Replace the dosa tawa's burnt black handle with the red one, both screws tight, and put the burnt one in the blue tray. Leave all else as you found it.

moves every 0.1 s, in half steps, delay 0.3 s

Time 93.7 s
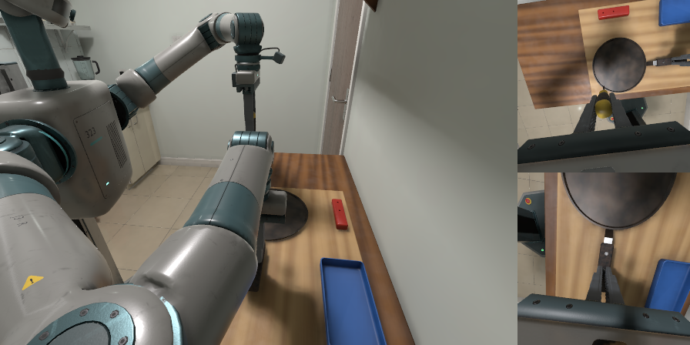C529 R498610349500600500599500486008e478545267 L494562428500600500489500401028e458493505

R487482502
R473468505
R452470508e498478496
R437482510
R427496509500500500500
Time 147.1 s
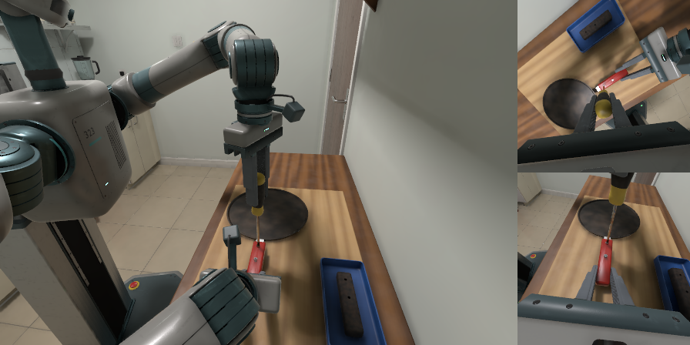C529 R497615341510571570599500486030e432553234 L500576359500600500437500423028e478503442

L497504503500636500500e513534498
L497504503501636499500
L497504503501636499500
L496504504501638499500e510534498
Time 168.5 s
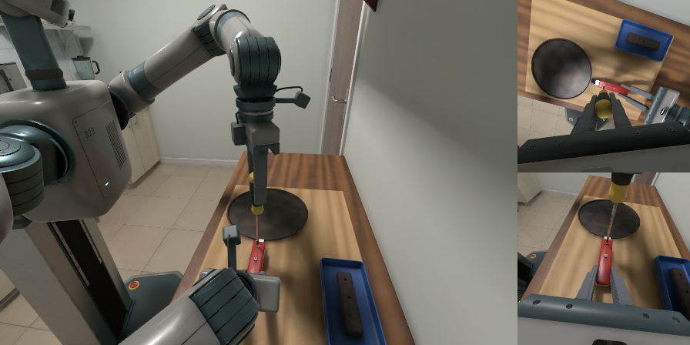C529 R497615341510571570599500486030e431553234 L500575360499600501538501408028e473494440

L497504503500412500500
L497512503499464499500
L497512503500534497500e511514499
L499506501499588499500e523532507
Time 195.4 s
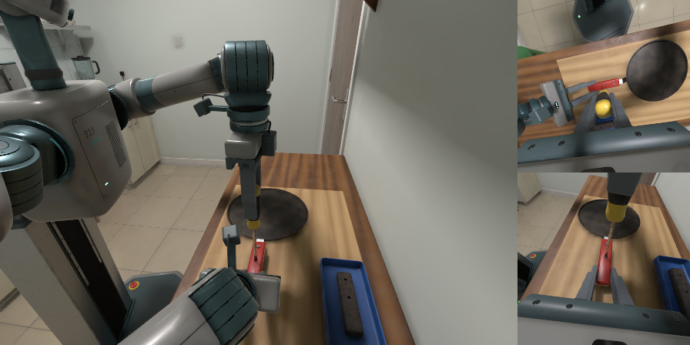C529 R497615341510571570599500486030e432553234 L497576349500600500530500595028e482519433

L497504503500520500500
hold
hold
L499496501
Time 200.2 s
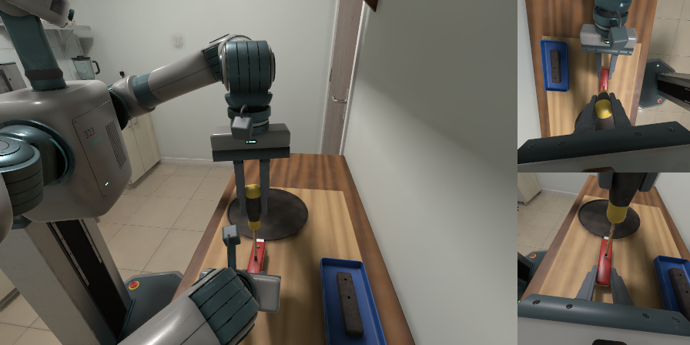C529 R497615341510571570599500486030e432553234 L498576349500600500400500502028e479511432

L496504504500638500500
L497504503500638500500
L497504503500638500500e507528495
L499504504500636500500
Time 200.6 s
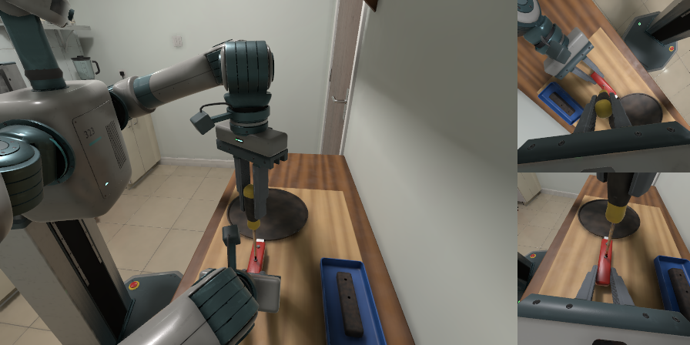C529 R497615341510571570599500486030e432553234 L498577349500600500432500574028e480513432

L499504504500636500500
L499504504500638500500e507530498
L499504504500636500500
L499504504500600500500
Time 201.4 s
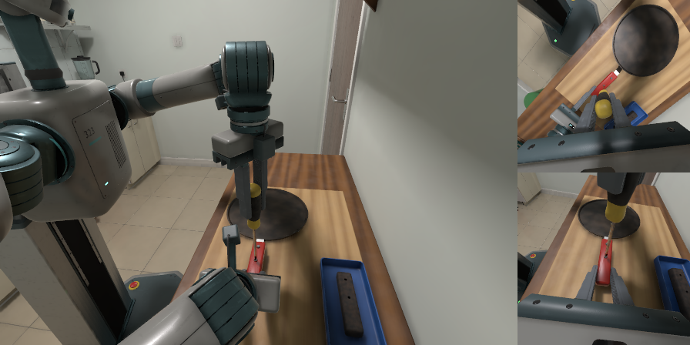C529 R497615341510571570599500486030e432553234 L498577350500600500572500569028e483522433

hold
L499498501
L499490501500498500500e497490494
L499488501500464500500e495484493
L496488502500418500500e494480497
L496494502500382500500e494482497
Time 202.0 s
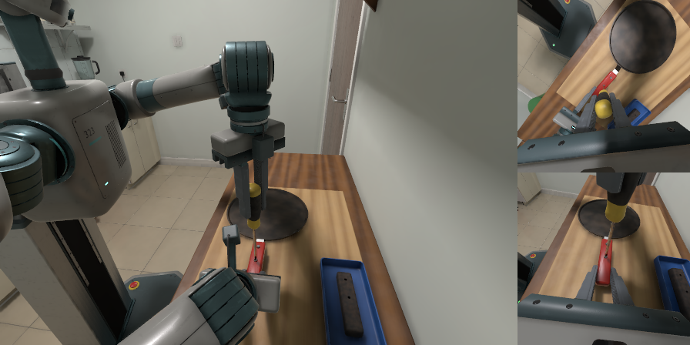C529 R497615341510571570599500486030e432553234 L498577350500600500575500566028e483522433

L497496500500368500500
L497496500500366500500
L499498499500366500500e493478493
L499496499500366500500
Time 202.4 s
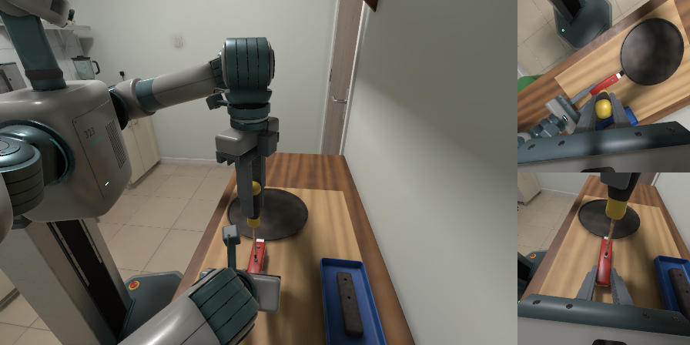C529 R497615341510571570599500486030e431553234 L498575350500600500543500590028e482519433

L497496500500364500500
L497498500500364500500e491476492
L499498501500364500500
L501498501500366500500
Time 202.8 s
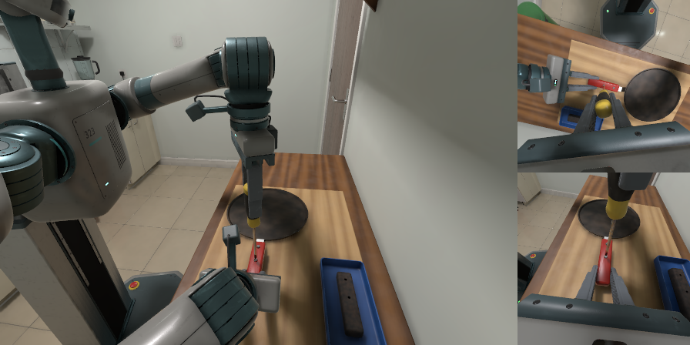C529 R497615341510571570599500486030e431553234 L498575349500600500463500593028e481515433

L500498503500366500500e490474491
L499496501500366500500
L499496501500364500500e485468489
L499496501500364500500
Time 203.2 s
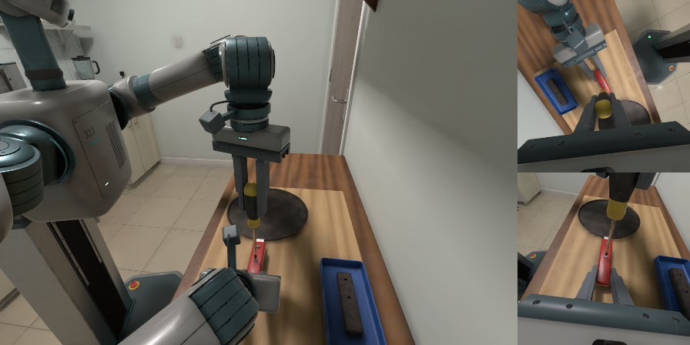C529 R497615341510571570599500486030e431553234 L498575349500600500406500534028e479511432

L500498503500364500500e484468488
L499498504500364500500
L499498504500366500500e483466489
L499498504500366500500
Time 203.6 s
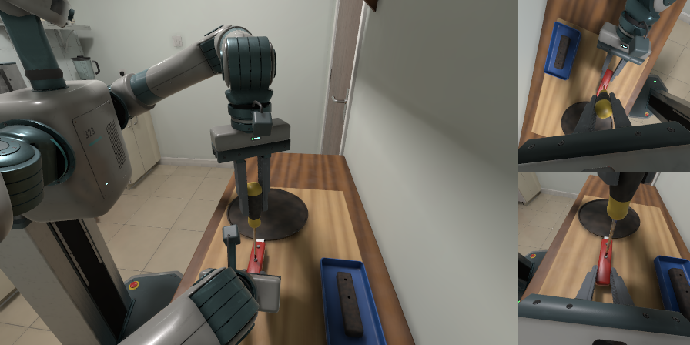C529 R497615341510571570599500486030e431553234 L498575349500600500412500453028e477505431

L499496504500366500500e478466485
L499496504500364500500
L497496506500364500500e474464484
L497496503500364500500
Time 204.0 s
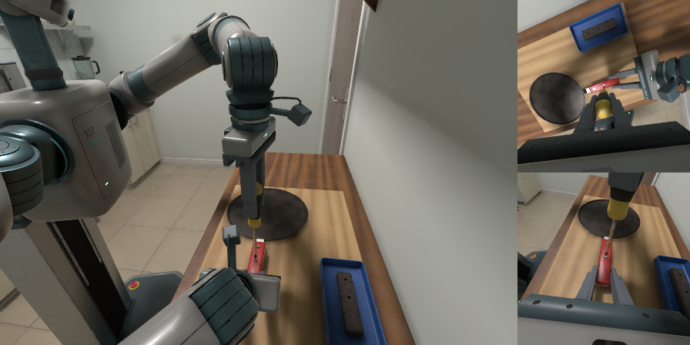C529 R497615341510571570599500486030e432553234 L498575349500600501475501403028e474498430

L496498504500368500500e472462480
L497504503499402499500
L497512503499450499500e501502496
L497512503500520500500e524536509
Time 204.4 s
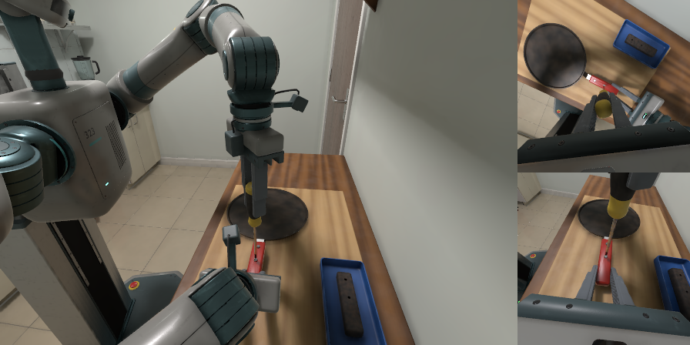C529 R497615341510571570599500486030e431553234 L498575350499600500556501417028e469492428

L499508501500580500500e536552514
L499506501500618500500e536556514
L499504501500632500500
L499504501500636500500e527550506
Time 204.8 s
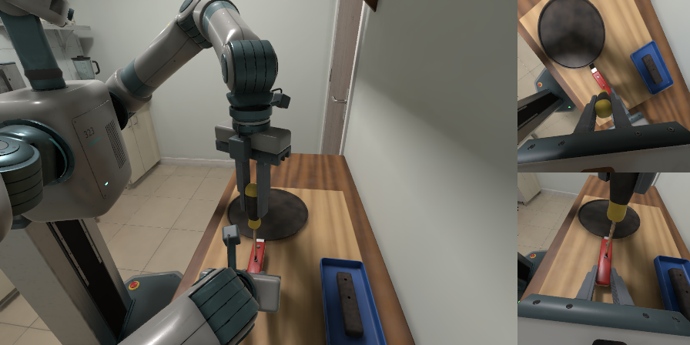C529 R497615341510571570599500486030e432553234 L498576350500600500583500444028e468490427

L499504501499638501500
L499504501499638501500e523544502
L497504500500638500500
L497504500500638500500
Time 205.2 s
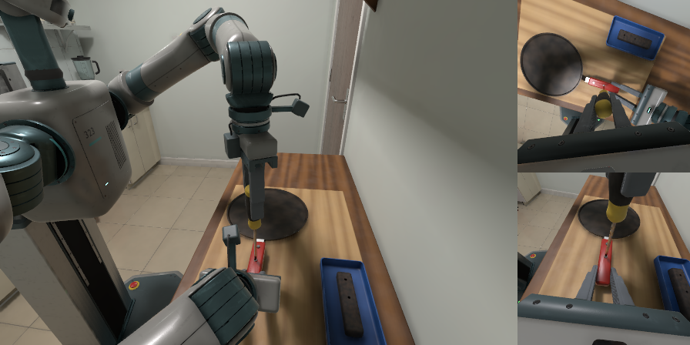C529 R497615341510571570599500486030e432553234 L498577349500600500522500402028e473498430

L496504499500638500500e518542498
L496504502500638500500
L496504502500638500500
L496504502500638500500e513536498
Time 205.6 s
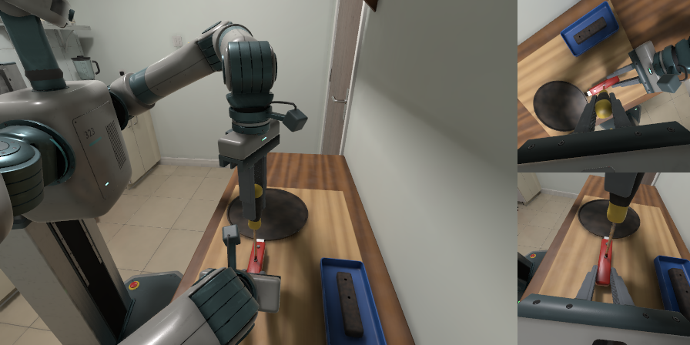C529 R497615341510571570599500486030e432553234 L498577349500600500442500419028e477505432

L496504502500636500500
L496504502500634500500e504516496
L496504504500630500500
L496504504500630500500
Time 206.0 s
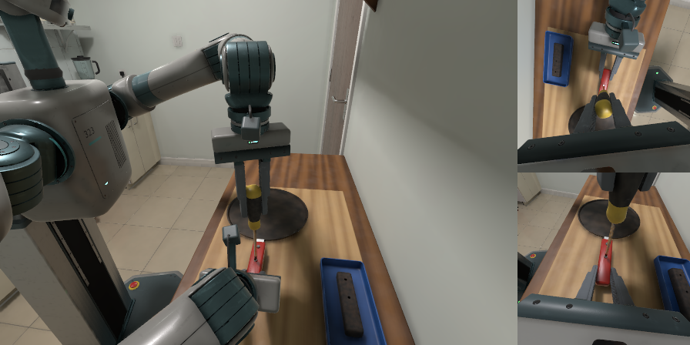C529 R497615341510571570599500486030e432553234 L498577349500600500401500489028e479511432

L496504504500632500500e508528500
L496504504500636500500
L499504504500636500500
L499504504500638500500e507528498
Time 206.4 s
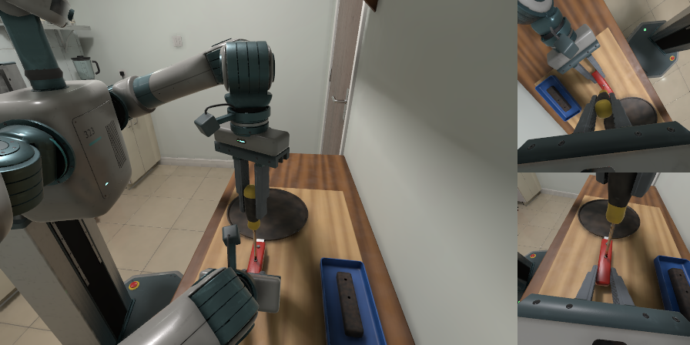C529 R497615341510571570599500486030e432553234 L498577349500600500423500564028e480514432

L499504504500638500500
L499504504500638500500
L499504504500636500500e504522498
L499504504500608500500
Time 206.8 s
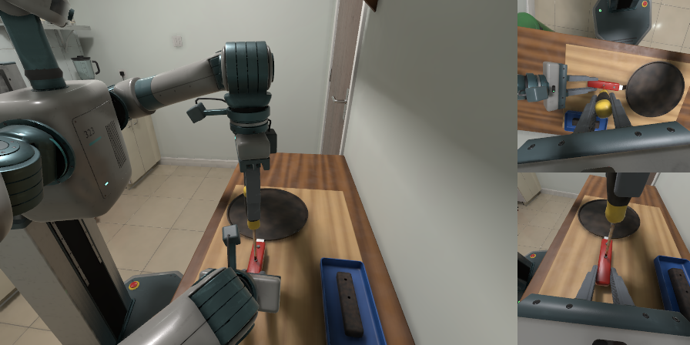C529 R497615341510571570599500486030e432553234 L498577349500600500495500600028e482518433

L499504504500564500500
hold
hold
hold
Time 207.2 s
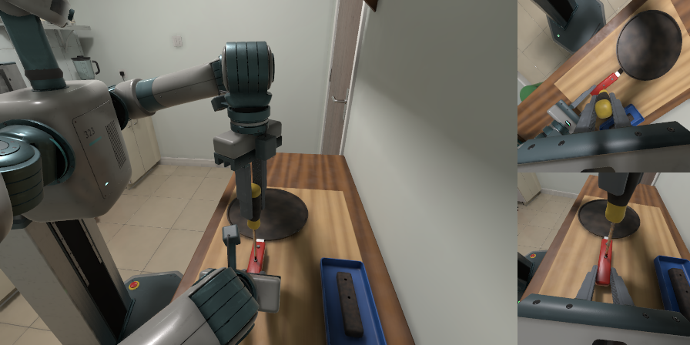C529 R497615341510571570599500486030e432553234 L498577350500600500568500574028e482521433

L499502501
L499496501
L497488503500492500500
L496488502500454500500
L496490502500410500500
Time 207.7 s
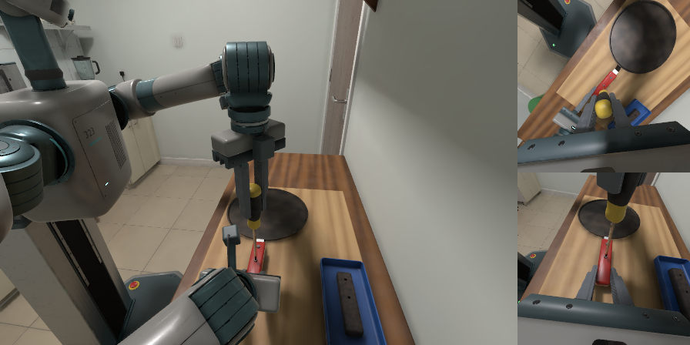C529 R497615341510571570599500486030e432553234 L498577350500600500575500566028e482521433

L497494500500380500500e495484493
L499496499500368500500
L497496500500366500500e493474496
L497498500500364500500
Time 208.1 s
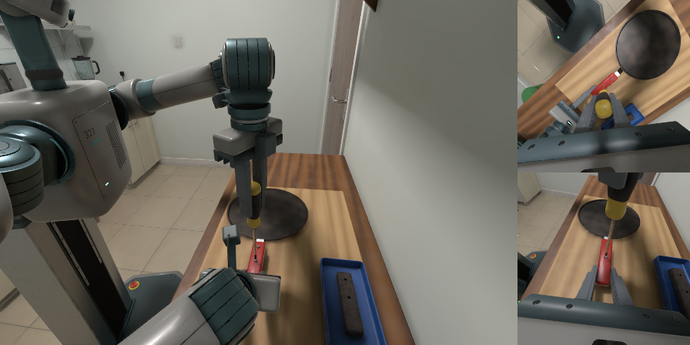C529 R497615341510571570599500486030e431553234 L498576350500600500557500582028e482520433

L497498500501364499500
L499498501501364499500e491476492
L500498500500366500500
L500496500500366500500e488472492
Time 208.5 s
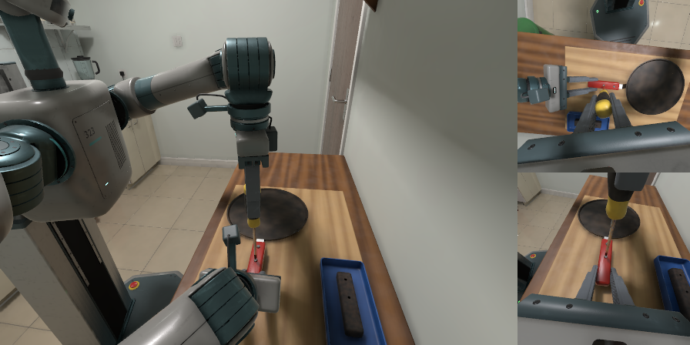C529 R497615341510571570599500486030e431553234 L498575349500600500479500598028e481516433

L500498500500364500500
L499498501500364500500e487470491
L499498501500364500500
L500496503500366500500
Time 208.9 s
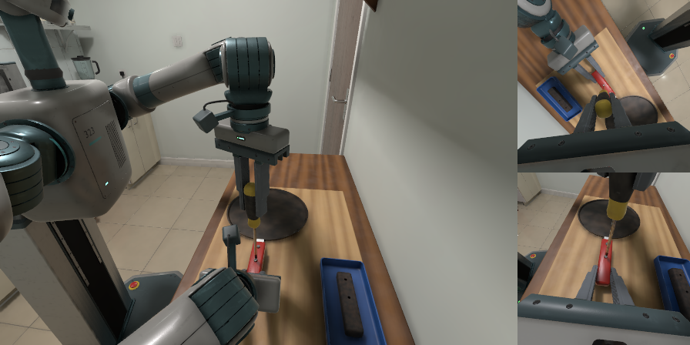C529 R497615341510571570599500486030e432553234 L498575349500600500413500550028e480512432

L500496503500366500500e485470492
L499496504500366500500
L499498504500364500500e483464489
L499498504500364500500
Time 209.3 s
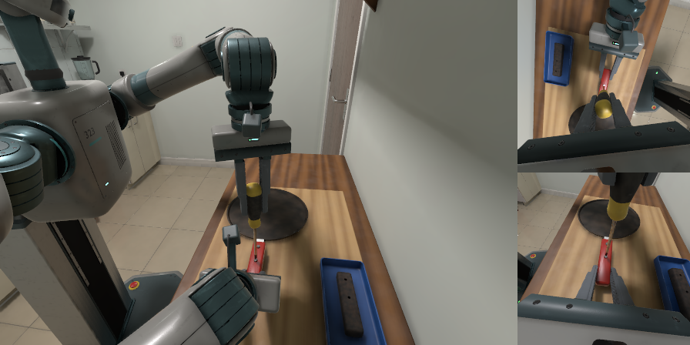C529 R497615341510571570599500486030e431553234 L498576349500600500405500468028e477506431

L499498504500364500500
L499496504500366500500e478466485
L497496503500366500500
L497496503500364500500
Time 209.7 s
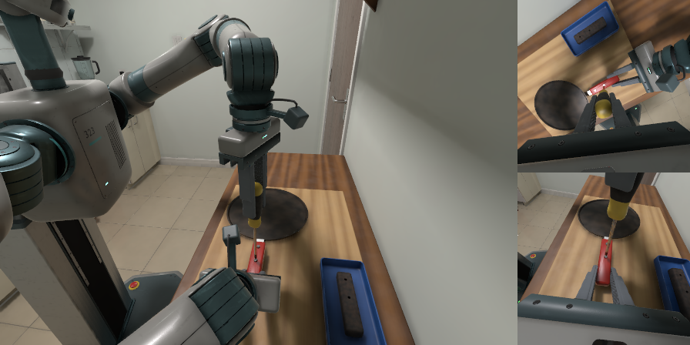C529 R497615341510571570599500486030e432553234 L498575349500600500460500408028e474500430

L496498504500364500500e472462480
L496498504500372500500
L497506503501412499500
L496512502499464499500e506510497
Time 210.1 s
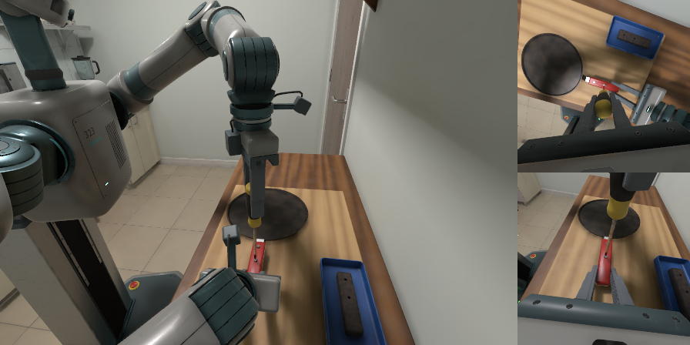C529 R497615341510571570599500486030e432553234 L498575349499600500541501409028e470493429

L499512501499532499500e527538509
L499506501500586500500
L499506501500618500500
L499504501500630500500e532552510
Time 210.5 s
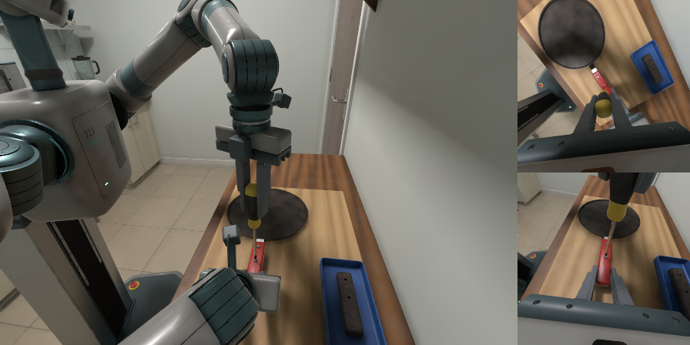C529 R497615341510571570599500486030e432553234 L498576350500600500585500447028e467488426

L499504501499632501500
L499504501499634501500e524544506
L499504501499634501500
L497504500500634500500
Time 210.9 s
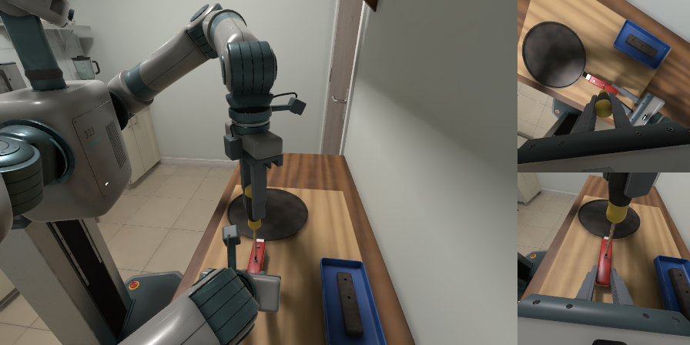C529 R497615341510571570599500486030e432553234 L498577349500600500539500408028e472496430

L497504500500634500500e518542498
L497504500500634500500
L496504502500634500500
L496504502500634500500e513534498
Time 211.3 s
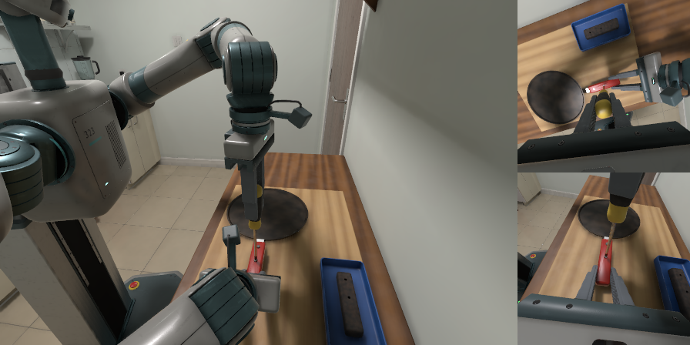C529 R497615341510571570599500486030e432553234 L498577349500600500460500408028e476503431

L496504502500634500500
L496504502500634500500
L496504502500632500500e507522495
L496504504500630500500
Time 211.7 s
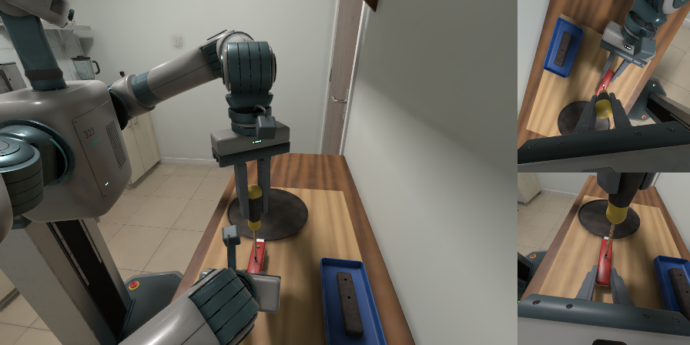C529 R497615341510571570599500486030e431553234 L498577349500600500406500466028e478509432

L496504504500630500500e506520500
L496504504499634499500
L496504504500636500500e508528500
L497504503500636500500
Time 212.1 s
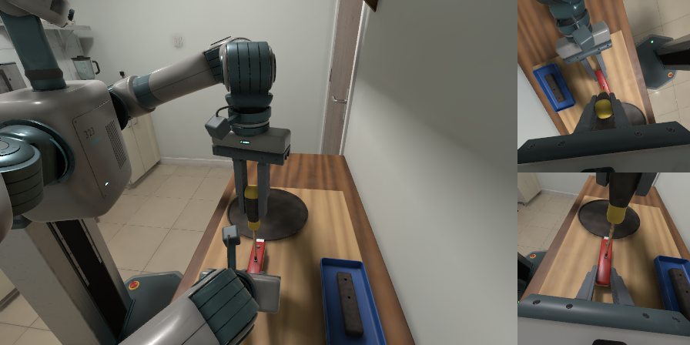C529 R497615341510571570599500486030e431553234 L498577349500600500410500544028e480512432

L499504504500636500500
L499504504500636500500e506526500
L499504504499636499500
L499504504499632499500
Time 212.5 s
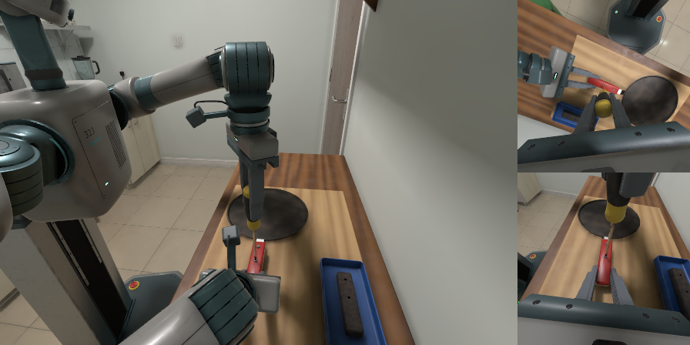C529 R497615341510571570599500486030e431553234 L497577349500600500469500595028e481516433

L499504504500596500500
L497504503500554500500
hold
hold
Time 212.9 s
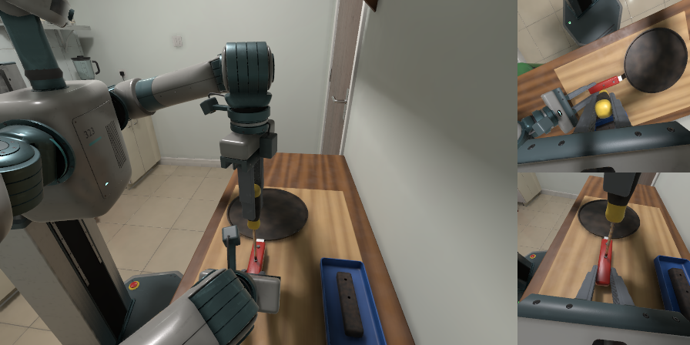C529 R497615341510571570599500486030e431553234 L498577350500600500546500589028e482520433

hold
hold
hold
R499496501500500500520 L499504501500496500500
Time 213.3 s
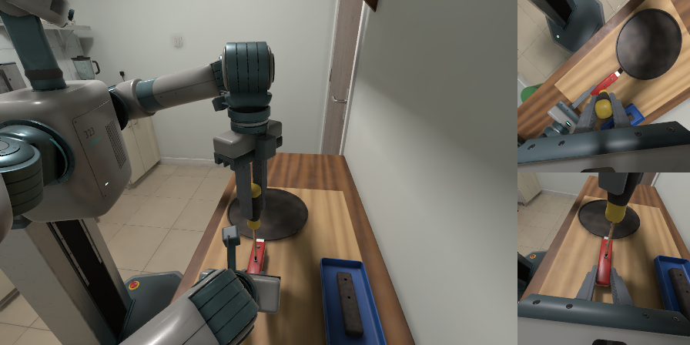C529 R497615341510571570599500486030e431553234 L498577350500600500564500577028e482521433

L499502501500488500500
L499494501500486500500
L497486503500484500500e496486496
L496484502500456500500e494480495
L496486502500418500500e494478495
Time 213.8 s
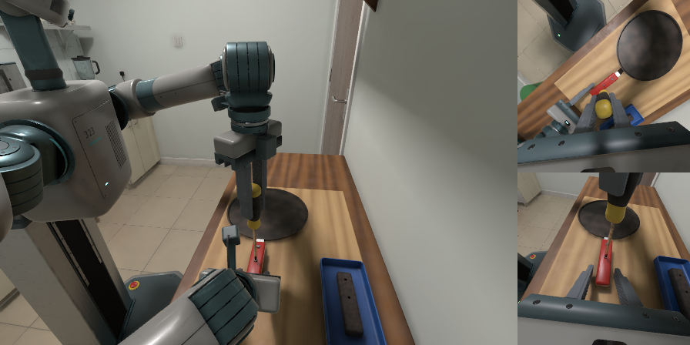C529 R497615341510570570599500486050e431553234 L498577350500600500561500579028e482521433

L497492500500390500500e494482495
L497496500500380500500e494482495
L497498500500380500500
L497496500500380500500
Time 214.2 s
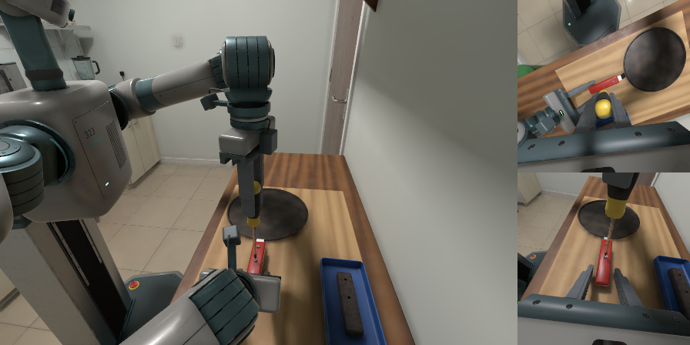C529 R497615341510570570599500486050e431553234 L497575349500600500531500595028e482518433

L499498501501378499500e493480493
L500498500501378499500
L497498500500378500500e490474491
L497498500500378500500
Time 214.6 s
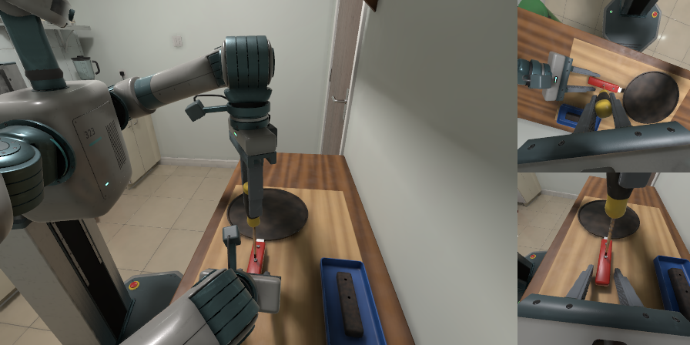C529 R497615341510571570599500486050e431553234 L498575349500600500458500591028e481515433

L499496501500378500500
L499496501500378500500e490476491
L499498501500378500500
L499498501500378500500e487472491
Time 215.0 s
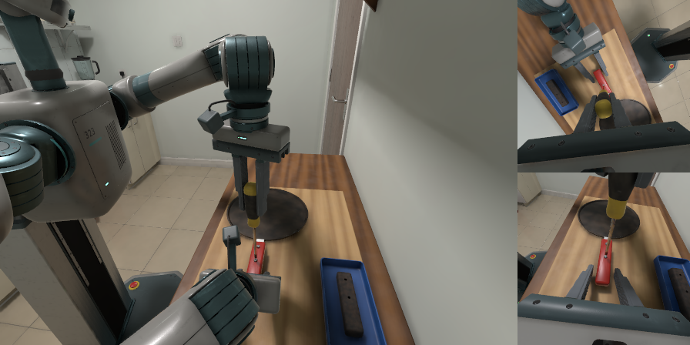C529 R497615341510571570599500486050e431553234 L498575349500600500407500537028e479510432

L500498503500378500500
R497496497 L500494506500386500500
R495478482 L501480523497418500500e492472517
R496452466 L503466541494456503500e496472543
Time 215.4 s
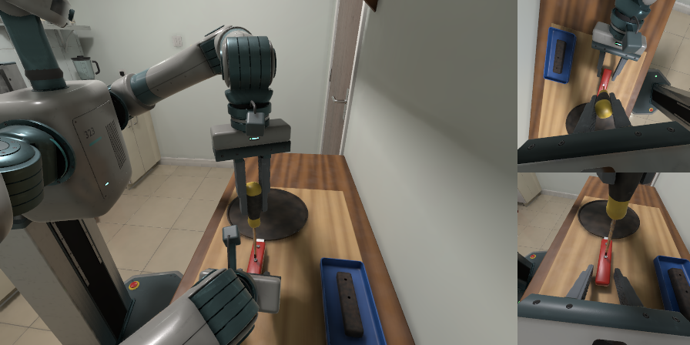C529 R497615341510571570599500486050e431553234 L498575349500600501407500463028e477506431

R501420469 L505468551485474508500e509490576
R511396485 L509480549475478512500e518514595
R522384506 L515494546468474514500
R527382524 L519498544467472516500
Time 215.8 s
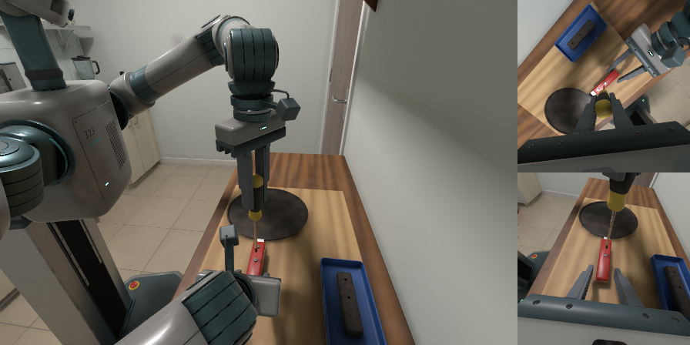C529 R496610337510571570599500486050e429551233 L499572353499600498433498426028e475500435

R529388545 L518498543467470516500
R527396562e576484529 L518496543467472516500
R526408578e588482537 L518496543467472516500
R522418585e590478547 L520498543465472517500
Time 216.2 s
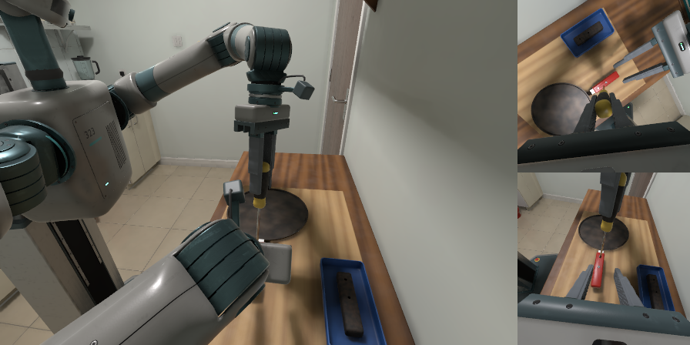C529 R500590338510571570599500486050e430548233 L502571361493597479447478418028e479503453

R521432581 L520498543465470517500
R517440573 L520496543467470516500
R514450559 L520494543468472514500
R509460546 L517494540471474514500
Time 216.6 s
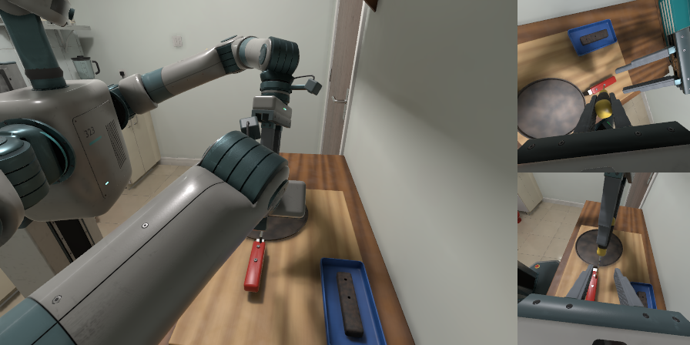C529 R505575351510571570599500486050e444545239 L506571368489590458465456417028e480511473

R504472531 L514494532475480512500
R502482521 L510496522482486508500
R501490511 L505498513490492505500
hold
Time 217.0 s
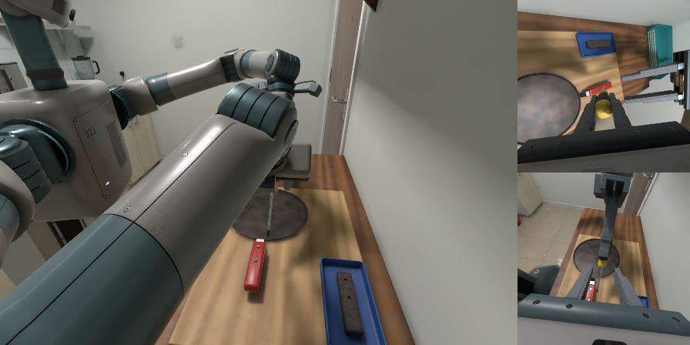C529 R508566361510571570599500486050e455542246 L510570375490579439484439423028e478521490

hold
hold
R501516520
R503534538
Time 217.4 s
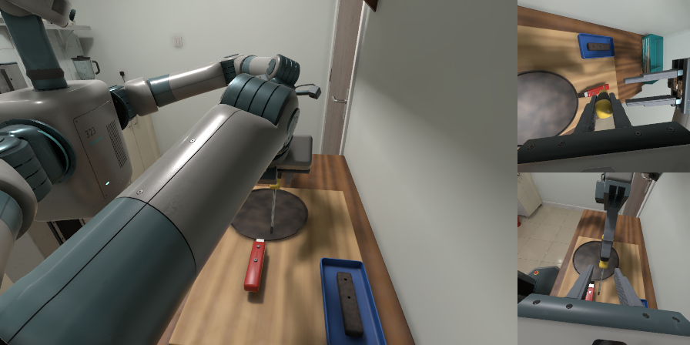C529 R509565363510571570599500486050e457541248 L511570377491575434490434426028e476525496

R504548552
R504548552
R502540545
R502530534
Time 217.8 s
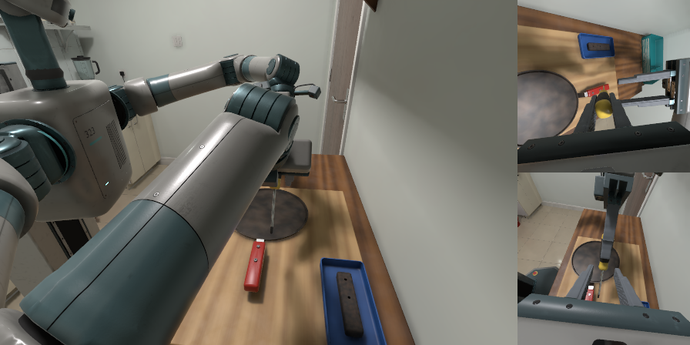C529 R509569367510571570599500486050e459542249 L511570377491575434490434426028e476525497

R501516520
hold
R497500503
hold
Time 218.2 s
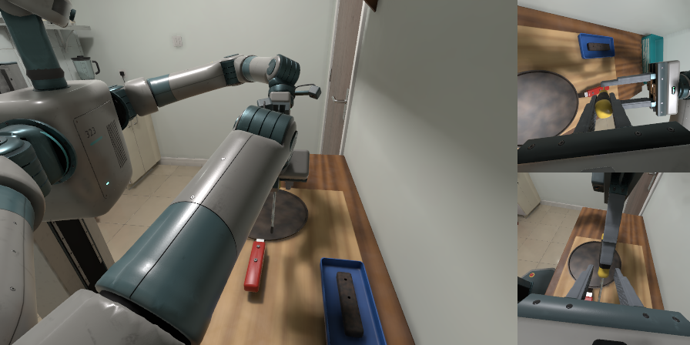C529 R510576374510571570599500486050e465545253 L511570377491575434490434426028e476525497

hold
R499498501499500499460
R499498501500500500460e504494501
R497498503500500500471
hold
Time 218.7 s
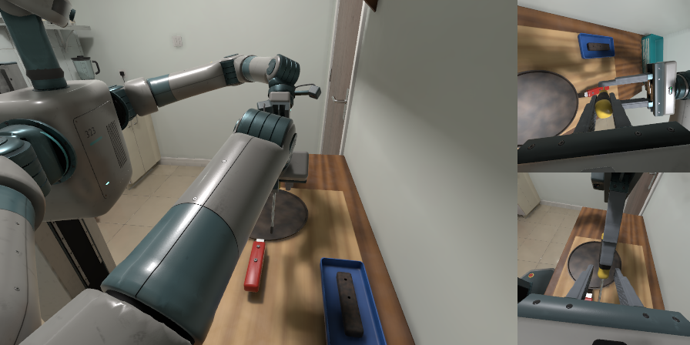C529 R510577374510570570599500486045e465546254 L511570377491575434490434426028e476525496

hold
hold
L496498502499500499531
hold
hold
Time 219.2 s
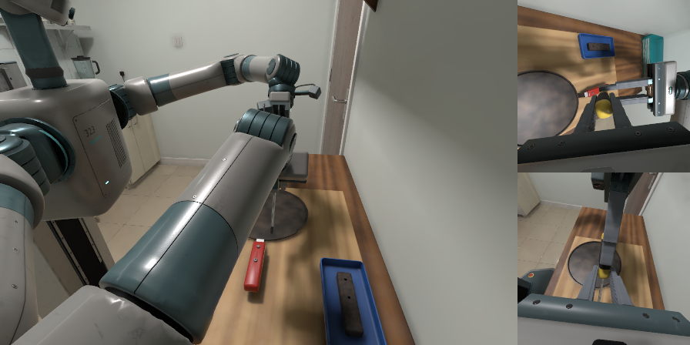C529 R510577375510571570599500486027e465545253 L511570377491575434490434426028e476525497

L499498501
L499494504
L501474523
L502448545
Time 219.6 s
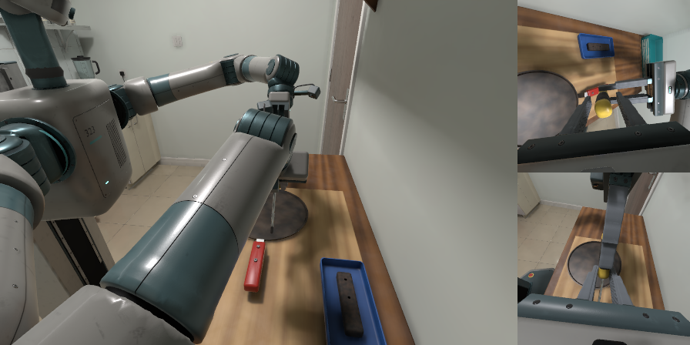C529 R510577375510571570599500486027e465545254 L511570377491575434490433426059e476525497

L506424571e473470538
R496496502 L505412586500500500500
L503418600
R500498503497500500500 L497432611
